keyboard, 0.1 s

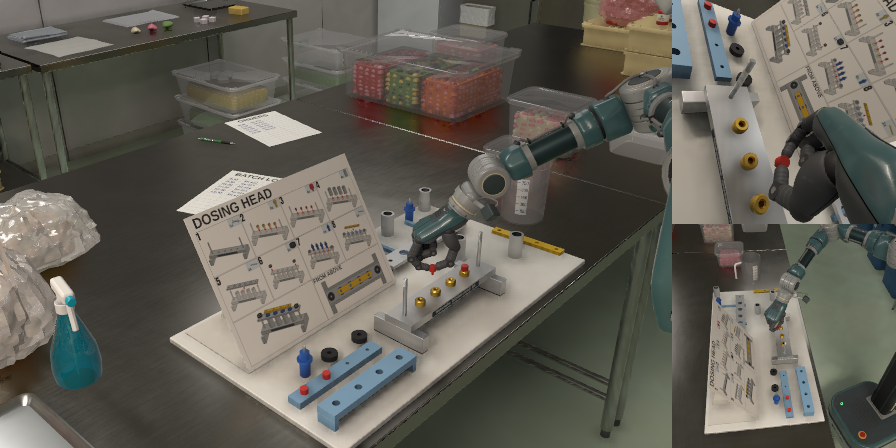R 181 759 1286, 0 100 1, -100 0 -5, 3, tips 18 33 107, 18 58 108, 7 45 63, -10 42 56, -22 42 51. Base. Camera 861, -1 45 89, 100 1 0

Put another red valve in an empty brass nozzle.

> d11 f3 w3 x3
